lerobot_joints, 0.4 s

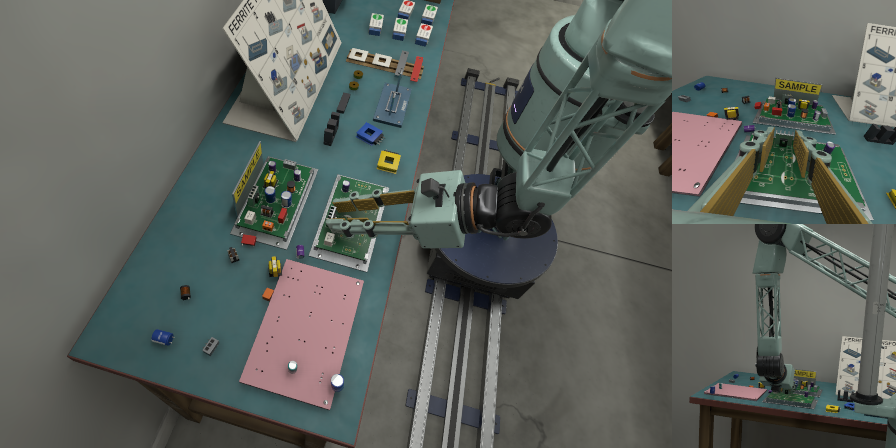R joints -73 58 128 -110 63 6, 489 551 51, 87 1 -49, 1 -100 0, 39. Torso joints 158. Base. Camera 418 1045 772, 9 -54 -84, -96 -28 7
{"j1.pos": -73.3, "j2.pos": 58.1, "j3.pos": 127.8, "j4.pos": -110.2, "j5.pos": 62.7, "j6.pos": 6.1, "grip.pos": 22, "t1.pos": 158.1, "forward.pos": 0.0, "left.pos": 0.0, "turn_left.pos": 0.0}

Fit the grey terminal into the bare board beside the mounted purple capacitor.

{"j1.pos": -73.0, "j2.pos": 56.0, "j3.pos": 119.6, "j4.pos": -103.0, "j5.pos": 59.9, "j6.pos": -5.1, "grip.pos": 31, "t1.pos": 158.2, "forward.pos": 0.0, "left.pos": -0.1, "turn_left.pos": 0.0}
